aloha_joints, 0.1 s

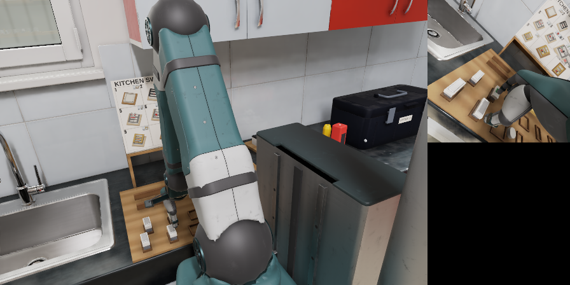R joints 90 25 142 -25 1, 73 -412 89, 1 -2 -100, -2 -100 2, 36, tips 15 12 125, 15 82 126, 6 44 74. Torso joints 698. Base. Camera 193 286 652, -33 -84 -42, -92 39 -6
[1.577, 0.442, 2.474, -0.436, 0.018, 0.37, 0.015, 0.012, 0.125, 0.015, 0.082, 0.126, 0.006, 0.044, 0.074, 0.698, 0.000, 0.000, 0.000]

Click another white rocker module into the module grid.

[1.558, 0.507, 2.474, -0.509, 0.030, 0.37, 0.015, 0.012, 0.125, 0.015, 0.082, 0.125, 0.006, 0.044, 0.074, 0.698, 0.000, 0.000, 0.000]
